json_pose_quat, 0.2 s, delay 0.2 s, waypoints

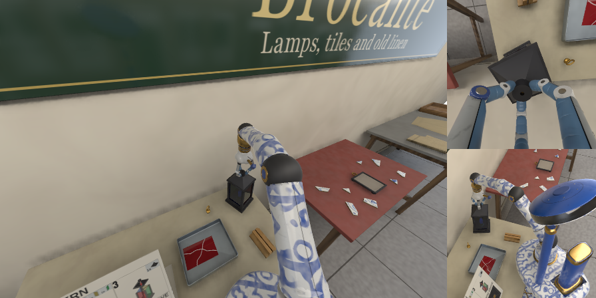R 622 155 251, 0 -1 -100, -2 100 -1, 27, tips 0 -20 146, 20 12 146, -18 10 146. Base. Camera 26 165 826, 80 13 -58, 16 -99 0
{"arm": {"position": [0.622, 0.155, 0.251], "rotation": [0.000, 0.009, -1.000, 0.007], "gripper": 0.027, "thumb": [0.000, -0.020, 0.146], "index": [0.020, 0.012, 0.146], "middle": [-0.018, 0.010, 0.146]}, "base": [0.000, 0.000, 0.000]}

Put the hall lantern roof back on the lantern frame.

{"arm": {"position": [0.622, 0.154, 0.249], "rotation": [0.002, 0.009, -1.000, 0.007], "gripper": 0.013, "thumb": [0.000, -0.004, 0.139], "index": [0.001, 0.001, 0.137], "middle": [0.000, -0.001, 0.135]}}
